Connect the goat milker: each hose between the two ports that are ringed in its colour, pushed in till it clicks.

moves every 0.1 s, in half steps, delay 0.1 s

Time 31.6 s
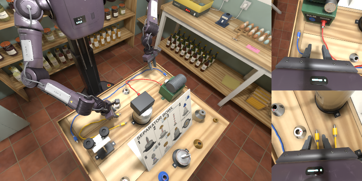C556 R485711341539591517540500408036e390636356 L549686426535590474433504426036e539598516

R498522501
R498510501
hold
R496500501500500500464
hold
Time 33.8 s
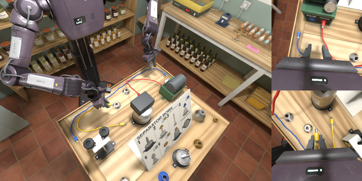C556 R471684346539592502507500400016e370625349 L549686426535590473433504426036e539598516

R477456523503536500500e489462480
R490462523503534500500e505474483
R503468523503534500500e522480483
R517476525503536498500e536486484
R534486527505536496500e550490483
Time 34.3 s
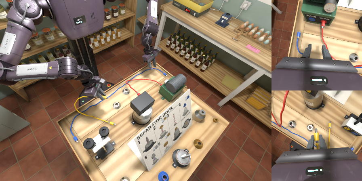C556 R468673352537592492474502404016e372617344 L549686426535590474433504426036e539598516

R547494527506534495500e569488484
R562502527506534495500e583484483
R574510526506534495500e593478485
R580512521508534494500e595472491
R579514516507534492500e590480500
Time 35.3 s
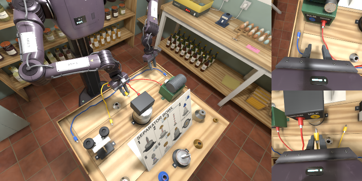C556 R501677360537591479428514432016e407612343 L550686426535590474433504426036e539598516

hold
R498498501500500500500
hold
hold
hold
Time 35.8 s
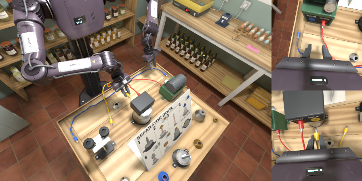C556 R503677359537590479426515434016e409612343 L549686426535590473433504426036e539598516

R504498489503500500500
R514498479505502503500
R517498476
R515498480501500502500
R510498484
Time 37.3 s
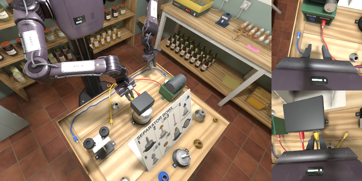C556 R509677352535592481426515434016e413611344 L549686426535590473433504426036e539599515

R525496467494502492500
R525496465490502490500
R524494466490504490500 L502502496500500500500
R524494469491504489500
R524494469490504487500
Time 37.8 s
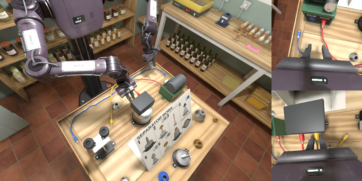C556 R510677351536591479427514434016e414610345 L549686427536589473433504426036e539599515

hold
hold
R512494480498502497500
R503496490504502502500
R497498500504502502500
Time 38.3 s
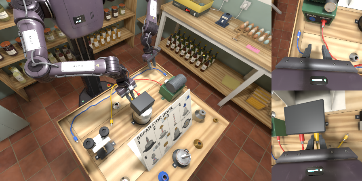C556 R510677350536591480426514434016e414611344 L549686427536590473433504426036e539599515

R492498503503502500500
R491498505
hold
hold
hold
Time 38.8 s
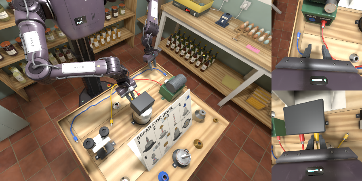C556 R510677351536591480426515435016e413611344 L550686426535590473433504426036e539598516

R491498505501500502520
hold
hold
hold
hold
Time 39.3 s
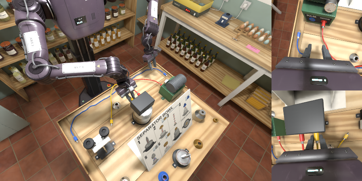C556 R509677351535591480426515435033e413611344 L549686426535590473433504426036e539598516

hold
R498496501
R491480502500502500500
R477464503499506498500
R453464489499514498500e475470481
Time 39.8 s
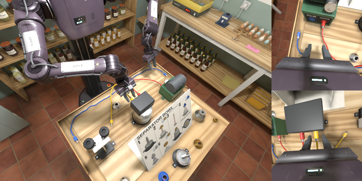C556 R507673352535591480424515436036e412609343 L550686426535590473433504426036e539598516

R432478472500522500500e462456474
R427512456498530501500e458470480
R429544446498534501500
R435562444497534505500
R439568449495532509500
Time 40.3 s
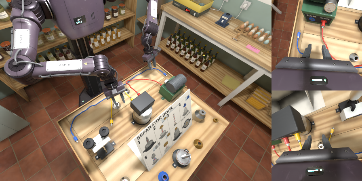C556 R489679339526591469409513459036e400605339 L549686426536590473433504426036e539598516

R445570457494532512500
R450572466493532513500
R463568476493526511500
R474562483495520509500
R484548490497514505500
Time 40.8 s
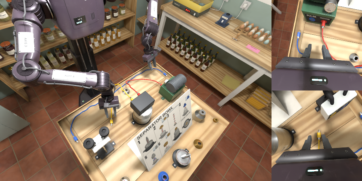C556 R479697330509591460402502483036e402611341 L549686426535590473433504426036e539598516

R492532496498508501500
R496514501
R497502502
hold
hold
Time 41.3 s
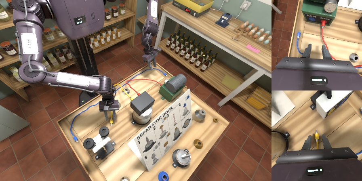C556 R477703329505591458401500488036e404615343 L549686426535590473433504426036e539598516

hold
R498516501
R500536500499500498500
R498544501
R498542501
R497532500
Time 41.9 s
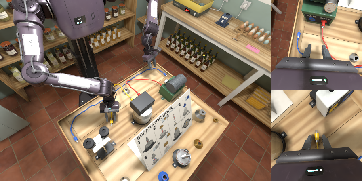C556 R478711330505591458401500488036e405618345 L549686426535590473433504426036e539598516

R496522501
R498510501
hold
hold
R498498501500498500464
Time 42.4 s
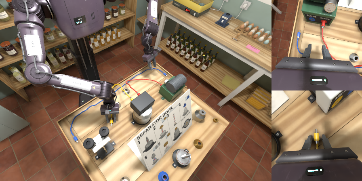C556 R478715330505591458401500488036e406619346 L549686426535590473433504426036e539598516

hold
hold
hold
hold
hold
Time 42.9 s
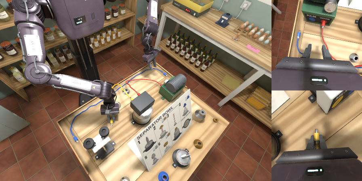C556 R478715330506591458401500487016e406619346 L549686426535590473433504426036e539598516

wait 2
R496480501498498501500
R493458498498494501500
R483442495501486502500
R469438494501480502500
R452456487501474502500
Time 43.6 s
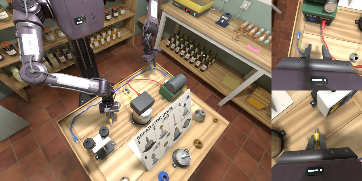C556 R476707329507591458402499481016e402615343 L549686426535590473433504426036e539598516

R436480484500468500500e417462479
R432496485500466500500
R435504483500466500500
R441508483500468500500
R449510481497468500500
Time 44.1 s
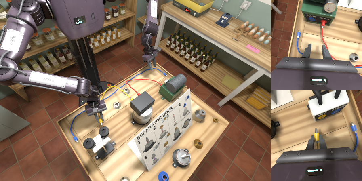C556 R461702325518591462411498454016e380606338 L549686426536590473433504426036e539598516

R467512478497472500500
R486514473498478501500
R500512474498486501500
R508510481498492501500
R508504491
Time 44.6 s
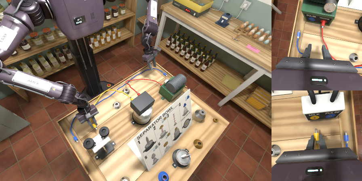C556 R454706317526590466424497435016e371603339 L549686426536590473433504426036e539598516

hold
hold
hold
hold
hold
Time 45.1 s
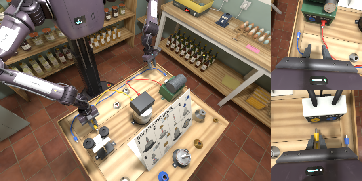C556 R455706317526590466425497434016e371603339 L549686426536590473433504426036e539598516

R507498489501498502500
R515498480504498502500
R517496479504500502500
R514498482502500503500
R512498486 L498498501
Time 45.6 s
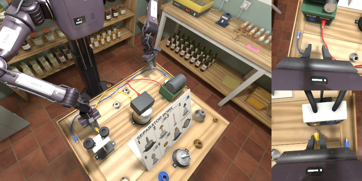C556 R458706313525591468425497434016e376604338 L549686426536590473433504426036e539598516

R510498490
R508498491499500498500
R507498492
hold
R502498496
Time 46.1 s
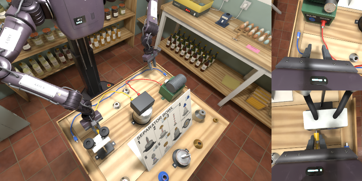C556 R461706310525592468426497433016e378604338 L549686426536590473433504426036e539598516

hold
hold
R508496488
R515496480
R520494474495500497500
R525494470492500493500
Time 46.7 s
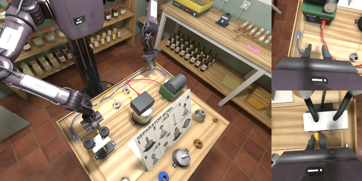C556 R462706309524592469426497433016e380604338 L549686426536590473433504426036e539599516

R525494467490502490500
R522492470490502490500
R522492470490502490500
R522492470488502489500
hold
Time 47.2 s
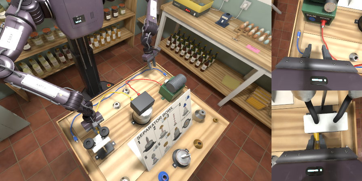C556 R463706308526591466426496433016e380605338 L549686427536589473433504426036e539599515

hold
R514494482498500497500
R505496491503500500500
R499496498503500500500
R494498505503500500500e500490497
